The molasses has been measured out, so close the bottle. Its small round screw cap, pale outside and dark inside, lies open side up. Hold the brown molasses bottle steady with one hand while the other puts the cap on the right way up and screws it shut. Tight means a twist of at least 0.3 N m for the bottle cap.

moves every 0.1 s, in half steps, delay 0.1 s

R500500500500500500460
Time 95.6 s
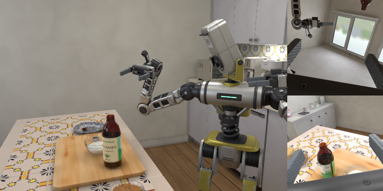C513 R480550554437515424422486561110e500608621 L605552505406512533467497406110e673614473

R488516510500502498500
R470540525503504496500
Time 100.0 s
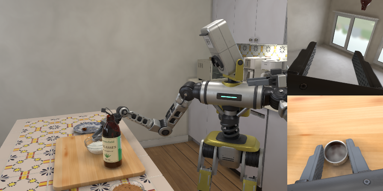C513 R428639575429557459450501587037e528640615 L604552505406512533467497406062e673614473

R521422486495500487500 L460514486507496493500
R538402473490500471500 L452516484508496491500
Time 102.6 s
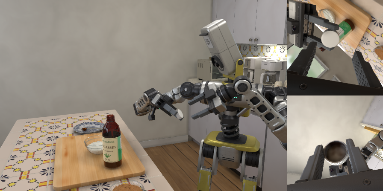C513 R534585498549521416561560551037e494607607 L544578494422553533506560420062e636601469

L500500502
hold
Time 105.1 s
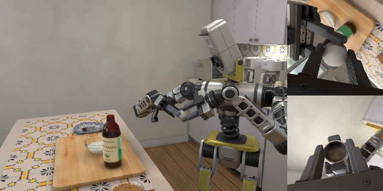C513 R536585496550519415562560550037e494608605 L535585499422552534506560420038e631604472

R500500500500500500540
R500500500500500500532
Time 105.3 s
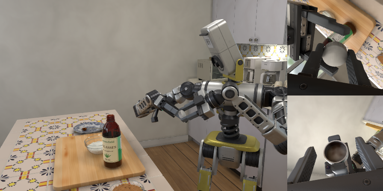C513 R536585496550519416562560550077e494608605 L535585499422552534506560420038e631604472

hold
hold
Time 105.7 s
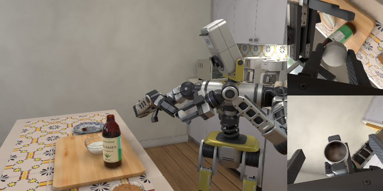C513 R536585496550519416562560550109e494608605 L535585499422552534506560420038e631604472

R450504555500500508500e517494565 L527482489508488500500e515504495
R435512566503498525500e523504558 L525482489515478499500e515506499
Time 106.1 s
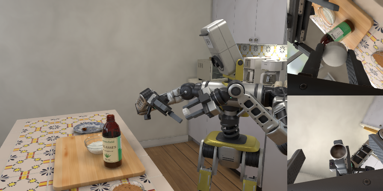C513 R524587508548526416555566552109e498607618 L540581496418550528516566427038e635605471

R444522542508494551500 L514490491521470496500
R446524534508494553500 L512492492521470498500
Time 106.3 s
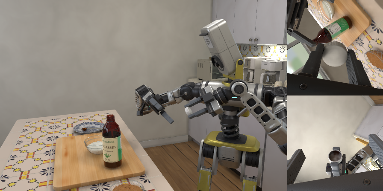C513 R520588512545534417545572554109e498607619 L541580496417550524522570433038e635605471

R447524528508494553500 L511494494521470498500
R450522524508494553500 L509494494521470496500
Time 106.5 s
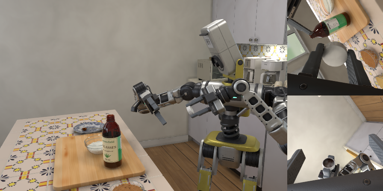C513 R514591516540544419529577556109e498606621 L543579495415549519530575441038e636605471

R453520521508494553500 L509494494521470496500
R453520519508494551500 L509494496519470498500
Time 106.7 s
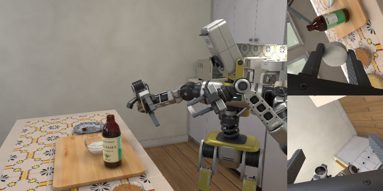C513 R509593519532553421513580559109e498604621 L544578494413548513537579451038e637605471

R454520517508494551500 L509496496519470498500
R454520515508494551500 L509496496521470496500
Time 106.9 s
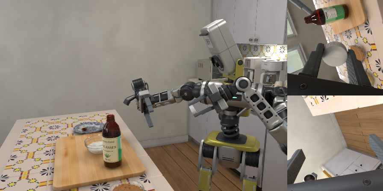C513 R504595521523560424496579561109e498603622 L545578494413548507543582461038e636605471

R455520511506494552500 L509498496521470496500
R455518509506494552500 L509498498521470498500
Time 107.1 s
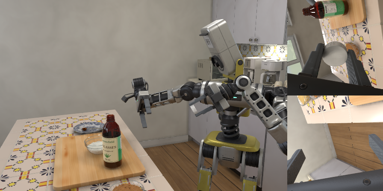C513 R499597522513566426480575563109e498602623 L546577493413549501547584473038e635605471

R456516507506496550500 L507498497521470498500
R456516505508496551500 L507498497521470496500
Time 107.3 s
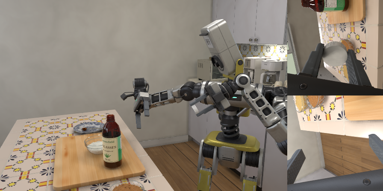C513 R494599523502569427465569564109e498602623 L547577493414550495550585485038e634605471

R457516501508494553500 L509498498519470496500
R457516499508494553500 L509498498519468498500
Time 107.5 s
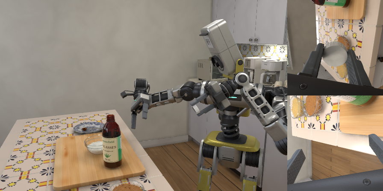C513 R489601524490570429452559565109e498601624 L547577493415552489552585497038e632604472

R456516497506494550500 L508500500521468498500
R455514493506494550500 L508502502521470496500e489476496
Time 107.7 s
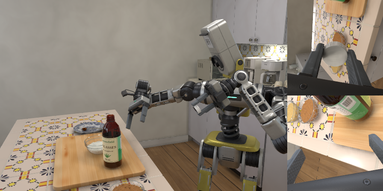C513 R485603524478569431440546565109e498601624 L548577492417554483553584509038e630603472

R453514488506496550500 L508502502521470496500e496464489
R455514483506496552500 L508502502521470496500e498462487
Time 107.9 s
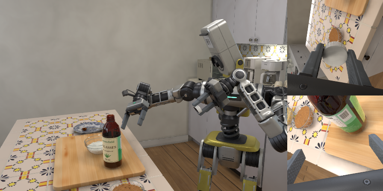C513 R480604523468565432431533564109e499601625 L549577493420556478552583522038e628600472

R458514477505494546500 L507502504519474498500e493470494
R462510474505494538500 L507502504515478497500
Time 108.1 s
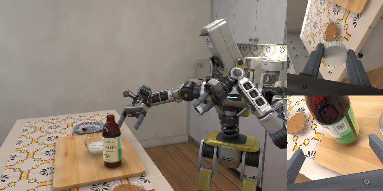C513 R475606521457560433425517564109e499600625 L550577493423559474550580534038e628596471

R474506478503498527500 L505502503511484498500
R488502489502500513500
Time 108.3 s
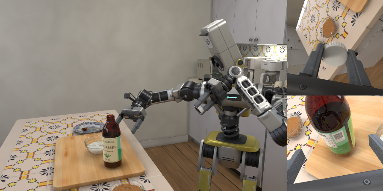C513 R471607519450554433422505562109e497598625 L551577493426561471547577542038e627594471

hold
hold
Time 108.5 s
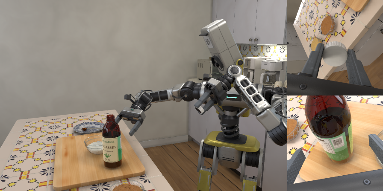C513 R469607517447552433422500562109e497595624 L551577493427562470546576546038e626594471

R493512486e491472496
R483524472e480438488
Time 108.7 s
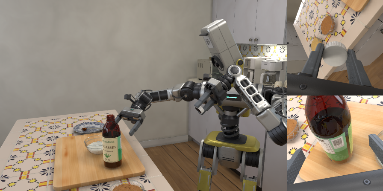C513 R469608517447552433422500562109e496593624 L551577493427562470546576546038e626594471

R474526466e474386476
R470524467e478348459
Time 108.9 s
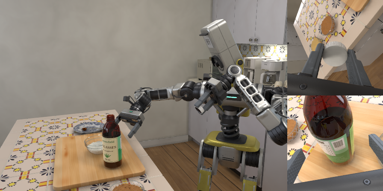C513 R467610514447552433422500562109e494589623 L551577493427562470546576546038e626594471

R472524466e485360444 L500500500
R479524465e489420443
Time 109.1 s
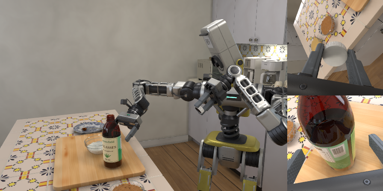C513 R464612511447552433422500562109e492573619 L551577493427562470546576546038e626594471

R480518467498500500500
R482510476
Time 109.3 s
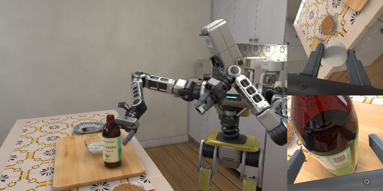C513 R462615507447552433422500562109e491564613 L551578493427562470546576546038e626594471

R489506483
R494502491
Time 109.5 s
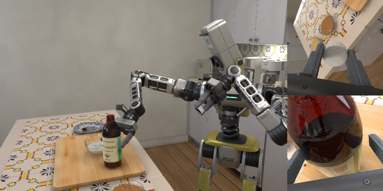C513 R460616504447551433422501562109e490562609 L551578493427562470546576546038e626594471

hold
hold
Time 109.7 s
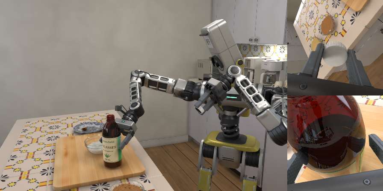C513 R459617503447551433422501562109e490561607 L551578493427562470546576546038e626594471

hold
R502500500500500500460
R500500500500500500460
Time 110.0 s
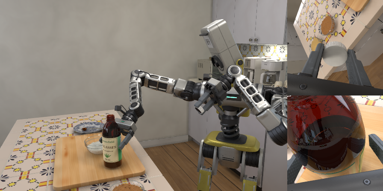C513 R459617503447551433422501562109e490561607 L551577493427562470546576546038e626594471

R500500500500500500460
R500500500500500500460
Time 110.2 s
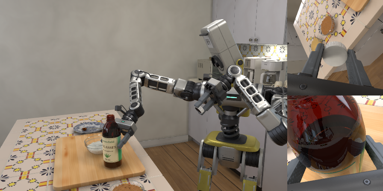C513 R459617503447551433422501562078e490561607 L551578493427562470546576546038e626594471

R500500500500500500490
R500500500500500500490
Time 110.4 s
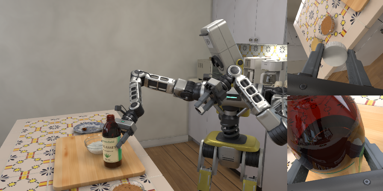C513 R459617503447551433422501562079e490561607 L551578493427562470546576546038e626594471

R500498500500500500490
R500490500
R500480500
R500470500
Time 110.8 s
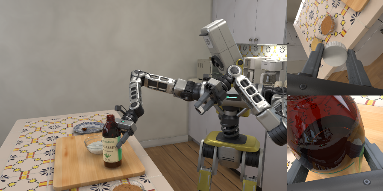C513 R459617503447552433422501562079e490561607 L551578493427562470546576546038e626594471

R502466498
R504474501
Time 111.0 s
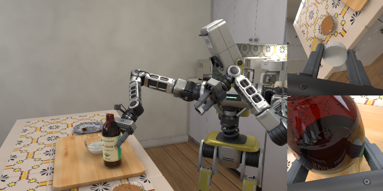C513 R459615503447552433422501562079e490560608 L551578493427562470546576546038e626594471

R504484501
hold
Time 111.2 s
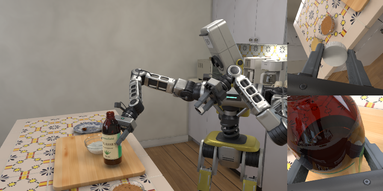C513 R459613503447552433422501562079e490559608 L551578493427562470546576546038e626594471

hold
hold
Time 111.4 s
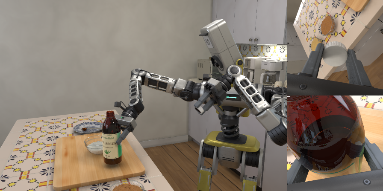C513 R459612503447552433422501562079e491559608 L551578493427562470546576546038e626594471

hold
R502490500
hold
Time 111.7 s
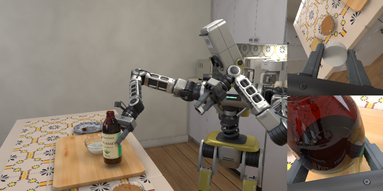C513 R459612503447552433422501562079e490559608 L551578493427562470546576546038e626594471

hold
R502494500
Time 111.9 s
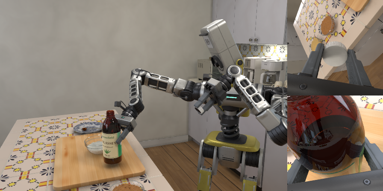C513 R459612503447552433422501562079e491559608 L551578493427562470546576546038e626594471

hold
R504494501
R516492499 L500494498505498497500
R532492494500498502500 L501488496508494489500e493468496
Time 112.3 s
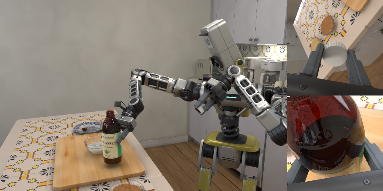C513 R459612503447552433422501562079e491559608 L551578493427562470546576546038e626594471

R551490490500494502500 L501484494511490486500e493446494
R566490487500488502500 L502484492512488482500e493442494
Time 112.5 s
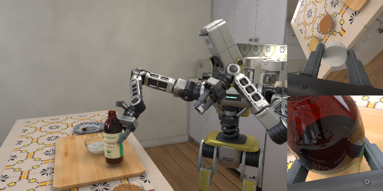C513 R463612502447552432421500562079e490558607 L551576492431566471548572550038e624588471

R587492483498480500500 L502484492514488480500e495440497
R600492480498476502500 L501484494514488480500e496442499
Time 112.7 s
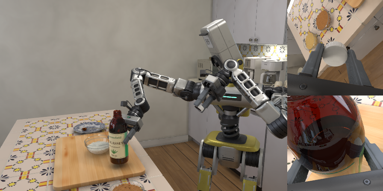C513 R468611501450552431419500559079e491558607 L551575492436571471550568554038e624585470

R606492479498472502500 L501486494514486482500e498442502
R608494479500470500500 L503488495516486483500e497448504
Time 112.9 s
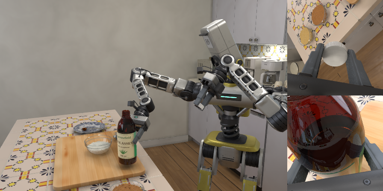C513 R482611498457551425413500550079e490557605 L551573491444578472552559561038e623575471

R606496479500468500500 L503490495516488481500e499446506
R608496479500466500500 L503492496514488480500e498450508
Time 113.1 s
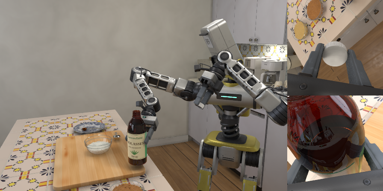C513 R490611497464551422409500542079e490556603 L551572490449582473552554566038e623573471

R608500481500466500500 L503496496514488482500e496456509
R608498479498466502500 L503496496514488482500e498458510
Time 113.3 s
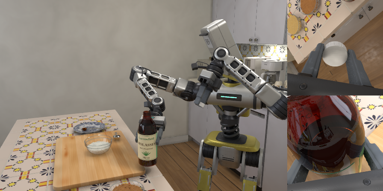C513 R501611494474552418405500531079e490554600 L551571489457587476553546571038e623567472

R608502481498466502500 L505500497514488482500e496460511
R608502481500464500500 L504502499514486480500e495462513
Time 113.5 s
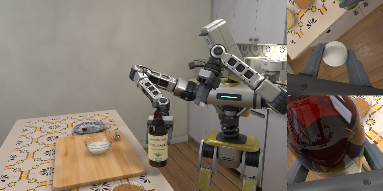C513 R513612492484551416402500518079e490553596 L551571489464591479553539576038e623563473

R608502483500466500500 L504502499514486480500e495464513
R608504483500468500500 L504504499514488482500e495468513
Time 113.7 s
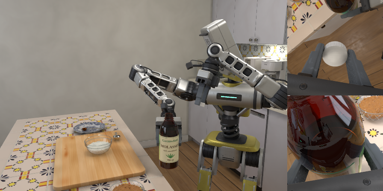C513 R524612489495551414400500505079e491551590 L551571489471594482551531580038e622559474

R606504483500468500500 L504506501514488482500e493472515
R601502484498470500500e507512434 L504510503514488480500e492474517
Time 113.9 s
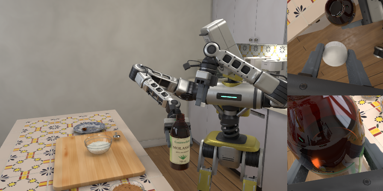C513 R536613488506551414400500494079e491550582 L552572489479597486549523584038e622555475

R588500487498476500500e506518442 L505510503514488480500e492476517
R569498490500482500500 L505512503514488482500e491482514
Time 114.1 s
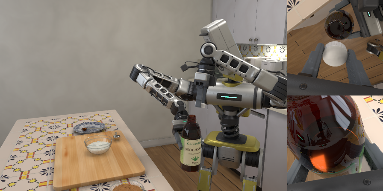C513 R547614485515551416402500482079e492551575 L552573489486599491547515587038e621552477

R549496492500488502500 L505512503513488484500e489488512
R534494495498492502500 L504510503511490488500e490490510
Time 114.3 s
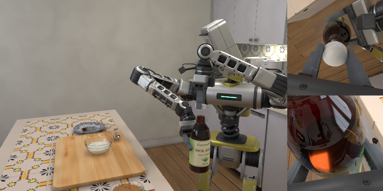C513 R555615484521552417403500475079e493552569 L552574489494600495544507590038e620550479

R518496500 L502504502506496493500
hold
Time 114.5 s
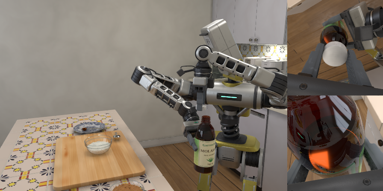C513 R559615483524552418404499472079e495551566 L553575489499600500540501592038e619549480

L502500502500500500500
hold
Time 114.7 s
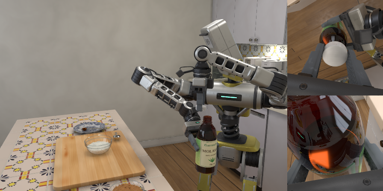C513 R560615483524551418404499472079e495552565 L553575489500600500540500592038e619549480

hold
R500494500
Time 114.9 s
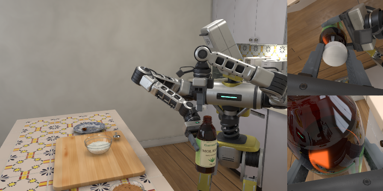C513 R560615483524551418404499472079e495552565 L553576489500600500540500592038e619549480

L504500499
R502494502498500498500 L513502497
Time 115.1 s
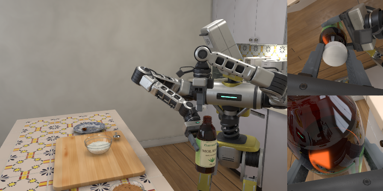C513 R560615483524551418404499472079e495552565 L553576489500600500540500592038e619549480

L522508494e529494486
L531516490e543488480
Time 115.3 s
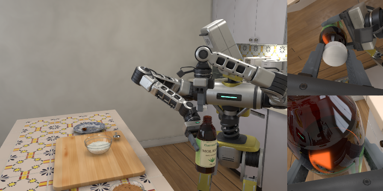C513 R560615483524551418404500472079e495552565 L554576489500600500540500592038e620550479

L531522490500500502500e543492480
L519522496e529496488
